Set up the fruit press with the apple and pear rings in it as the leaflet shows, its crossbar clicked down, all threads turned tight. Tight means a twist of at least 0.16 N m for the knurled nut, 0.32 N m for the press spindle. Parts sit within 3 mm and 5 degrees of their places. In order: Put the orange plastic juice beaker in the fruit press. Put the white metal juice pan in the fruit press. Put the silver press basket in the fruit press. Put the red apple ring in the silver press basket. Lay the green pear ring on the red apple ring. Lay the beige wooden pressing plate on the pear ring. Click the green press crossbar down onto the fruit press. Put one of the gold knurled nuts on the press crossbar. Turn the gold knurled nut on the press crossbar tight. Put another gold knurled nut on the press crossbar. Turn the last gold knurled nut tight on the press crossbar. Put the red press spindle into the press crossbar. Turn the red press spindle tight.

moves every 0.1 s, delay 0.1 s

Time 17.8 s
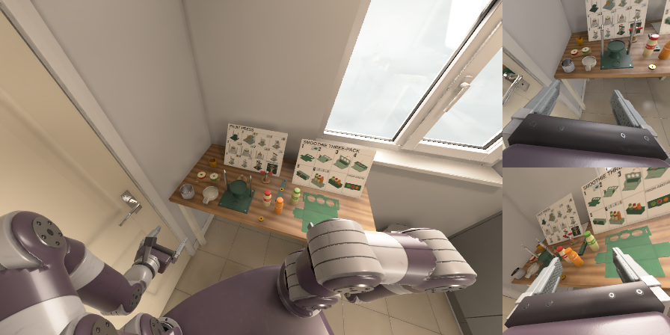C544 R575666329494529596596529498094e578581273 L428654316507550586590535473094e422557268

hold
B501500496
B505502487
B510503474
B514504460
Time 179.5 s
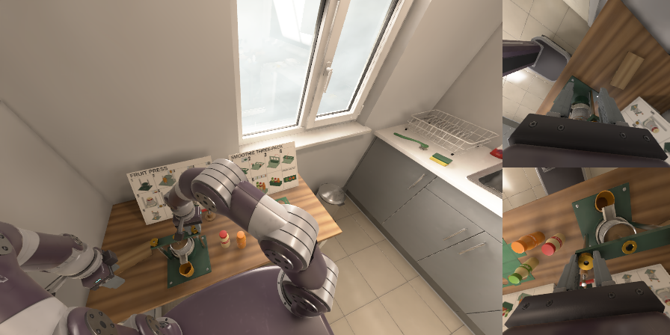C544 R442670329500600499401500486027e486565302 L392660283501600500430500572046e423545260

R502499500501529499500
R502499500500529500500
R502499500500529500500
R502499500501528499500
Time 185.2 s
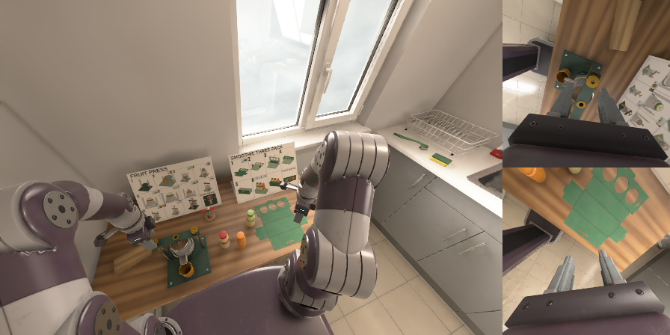C545 R552661339501600500540500592046e542546300 L410659314499600499453501589046e429548273

L535509556501508499500
L534515554501506499500
L532523552502505499500
L530530549502504499500
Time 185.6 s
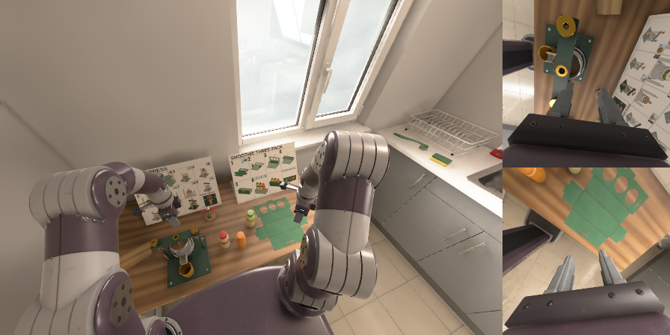C545 R552661339501600500540500592046e542546300 L424663337499600498463501593046e434555289

L528536546
L527539545
L527541544502501500500
L526540542
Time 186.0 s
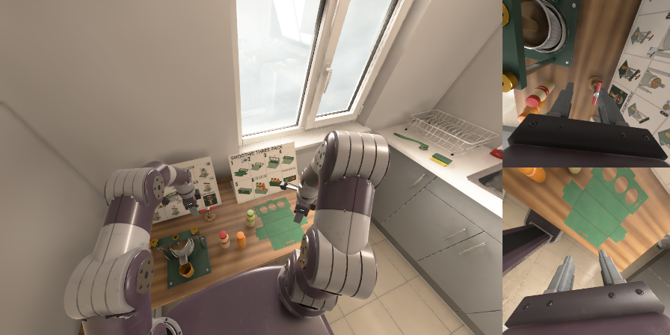C545 R552661339501600500540500592046e542546300 L435679357499600498466501594046e440572305

L520534532
L513525521
L506514510
L502504503501500499500
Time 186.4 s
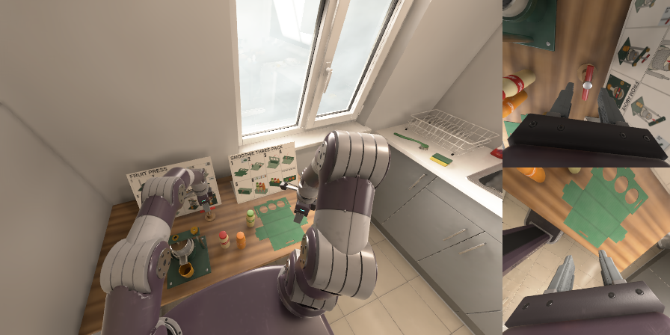C545 R552661339500600500540500592046e541546299 L443692369499600499467501594046e444590314

L499500499
hold
hold
L500499499
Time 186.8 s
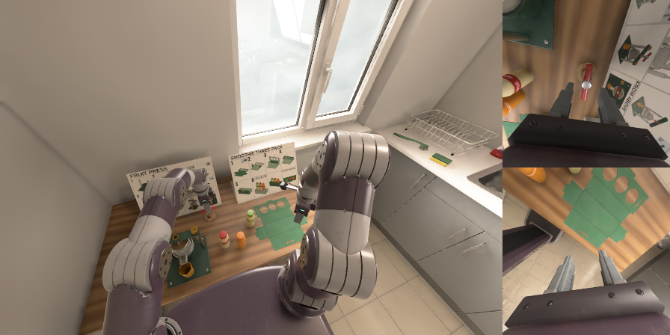C545 R552661339500600500540500592046e542546300 L443692369500600499467500594046e444591315

L499502499
L498508499501499500500
L497515498
L497520498500499500500
L498520499500498500500
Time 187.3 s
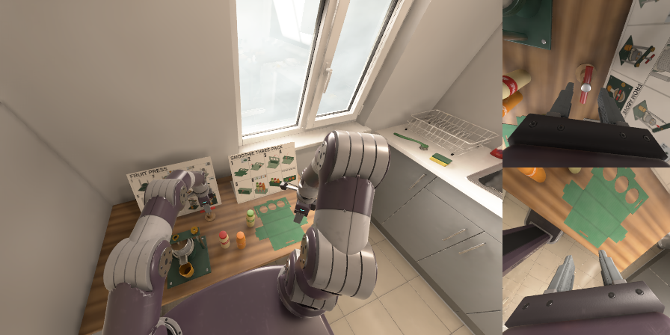C545 R552661339500600500540500592046e542546300 L442696369500600500466500594046e444594316

L499516499
L500510499
hold
hold
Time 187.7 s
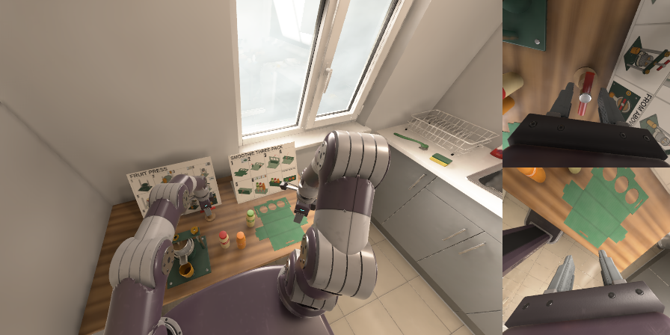C545 R552661339500600500540500592046e542546300 L442703369500600500464500593046e444599317

hold
hold
hold
L500498498
hold
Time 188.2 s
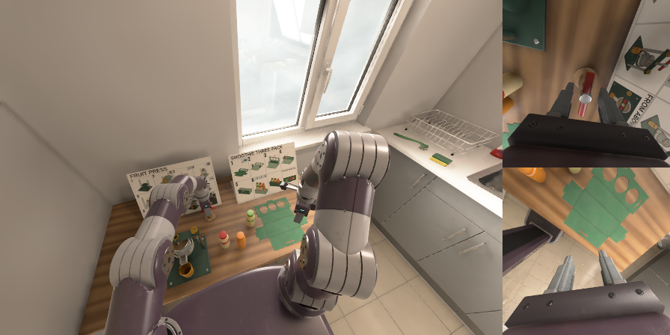C545 R552661339500600500540500592046e542546300 L442703369500600500464500593046e444600317

hold
hold
L499500499500500500460
L499499499500500500460
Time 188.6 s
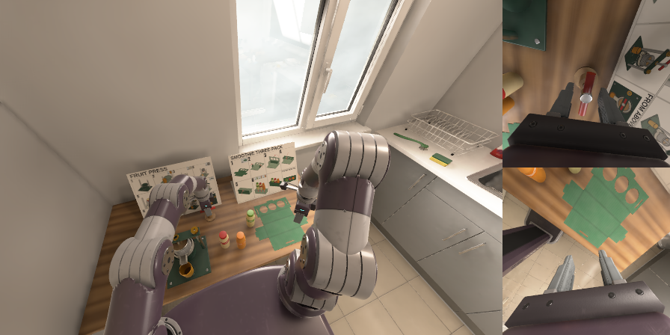C545 R552661339500600500540500592046e542546300 L442703369500600500464500593044e444599317

L499499499500500500472
hold
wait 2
L500482499
L500464498
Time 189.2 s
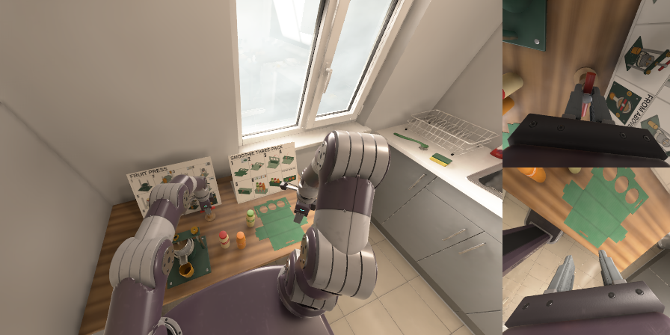C545 R552661339500600500540500592046e542546300 L442703369500600500464500593019e444599317

L498450494501501500500
L496445487500502500500
L492445475499504500500
L489449463499506500500
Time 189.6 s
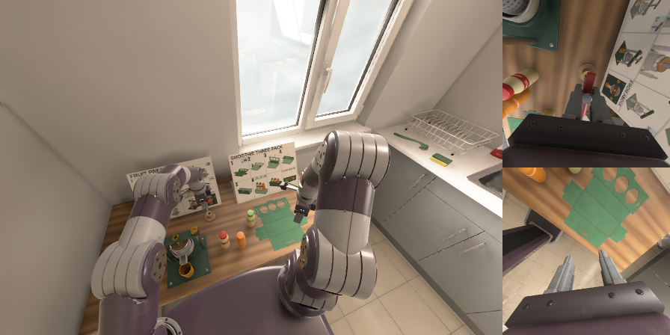C545 R552661339500600500540500592046e542546300 L441682366500600501466499594019e444584312

L487452457499507500500
L486454455499507500500
L485455453498507500500
L485457453499507500500
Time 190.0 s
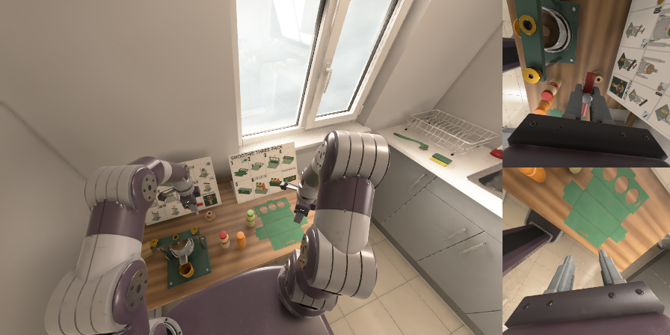C545 R552661339500600500540500592046e542546300 L436663349500600502475498597019e441563298

L485462451499507500500
L484469450499506500500
L485484453498505500500
L487499459498504500500
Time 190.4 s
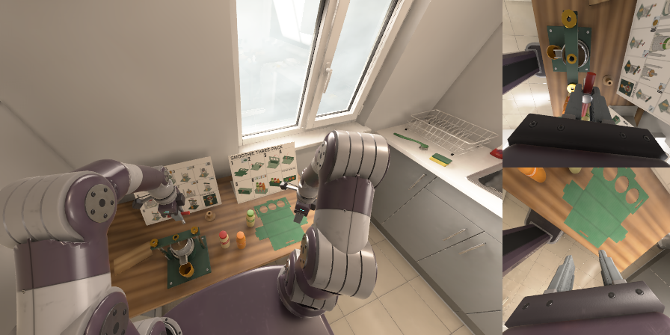C545 R552661339500600500540500592046e542546300 L430649330500600502484498599019e439548279

L492509472
L496511486
L498507495500501501500
hold
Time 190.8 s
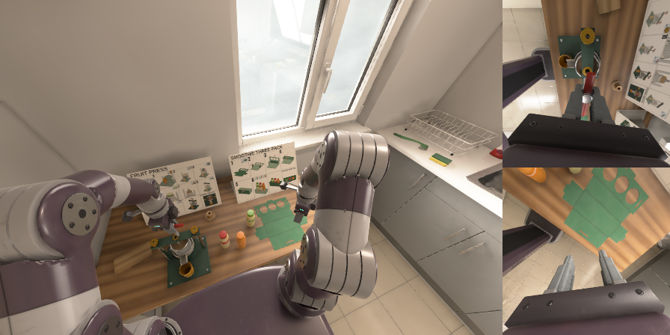C544 R552661339500600500540500592046e542546300 L427653320501600500487500599019e438546273

L500499498
hold
L499499498
L493502498
